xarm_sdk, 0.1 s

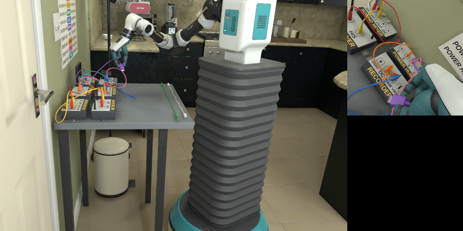R 422 -399 1021, -15 -2 -99, 98 -11 -14, 7, tips 16 30 125, 16 59 126, 7 45 62, -10 43 56, -22 42 50. Base. Camera 1111 1053 1338, -55 -76 -34, -82 56 6
arm.set_servo_cartesian([422.3, -399.3, 1020.5, -171.7, 1.9, 83.7])
arm.set_gripper_position(61)
arm.move_thumb(16.4, 29.9, 124.8)
arm.move_index(15.5, 59.0, 126.4)
arm.move_middle(6.9, 44.7, 62.5)
arm.move_ring(-10.5, 43.3, 55.8)
arm.move_little(-22.0, 42.0, 50.4)
base.move(0.0, 0.0, 0.0)

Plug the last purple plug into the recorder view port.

arm.set_servo_cartesian([418.0, -430.7, 1020.4, -172.1, 11.7, 80.1])
arm.set_gripper_position(0)
arm.move_thumb(20.4, 64.9, 109.8)
arm.move_index(22.5, 25.2, 108.5)
arm.move_middle(6.9, 44.7, 62.4)
arm.move_ring(-10.7, 43.6, 55.8)
arm.move_little(-21.3, 41.2, 51.3)
